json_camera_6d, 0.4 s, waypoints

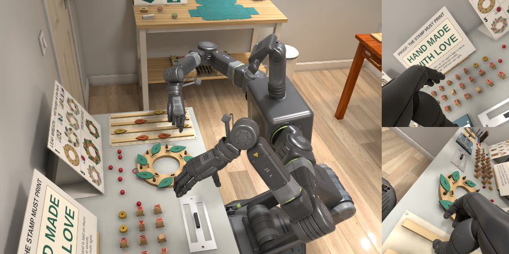R -48 -5 1637, -3 80 60, 15 60 -79, 27, tips 15 17 124, 15 77 126, 6 43 74, -10 40 66, -21 39 59. L 20 167 1066, -6 78 62, 98 -6 17, 96, tips 15 12 123, 21 -106 124, 4 -106 125, -13 -107 122, -28 -104 102. Base. Camera 1898, 3 -78 -62
{"right": {"position": [-0.048, -0.005, 1.637], "rotation": [0.988, -0.065, 0.137, 0.149, 0.601, -0.785], "gripper": 0.027, "thumb": [0.015, 0.017, 0.124], "index": [0.015, 0.077, 0.126], "middle": [0.006, 0.043, 0.074], "ring": [-0.010, 0.040, 0.066], "little": [-0.021, 0.039, 0.059]}, "left": {"position": [0.020, 0.167, 1.066], "rotation": [-0.174, -0.617, 0.767, 0.983, -0.064, 0.172], "gripper": 0.096, "thumb": [0.015, 0.012, 0.123], "index": [0.021, -0.106, 0.124], "middle": [0.004, -0.106, 0.125], "ring": [-0.013, -0.107, 0.122], "little": [-0.028, -0.104, 0.102]}, "base": [0.000, 0.000, 0.000]}

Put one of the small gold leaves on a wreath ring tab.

{"right": {"position": [-0.039, -0.039, 1.697], "rotation": [0.999, 0.008, 0.048, 0.034, 0.601, -0.799], "gripper": 0.027, "thumb": [0.015, 0.017, 0.124], "index": [0.015, 0.077, 0.126], "middle": [0.006, 0.043, 0.074], "ring": [-0.010, 0.040, 0.066], "little": [-0.021, 0.040, 0.059]}, "left": {"position": [0.021, 0.165, 1.065], "rotation": [-0.174, -0.618, 0.767, 0.983, -0.063, 0.172], "gripper": 0.096, "thumb": [0.015, 0.012, 0.123], "index": [0.021, -0.106, 0.124], "middle": [0.004, -0.106, 0.125], "ring": [-0.013, -0.107, 0.122], "little": [-0.028, -0.104, 0.102]}, "base": [0.000, 0.000, 0.000]}
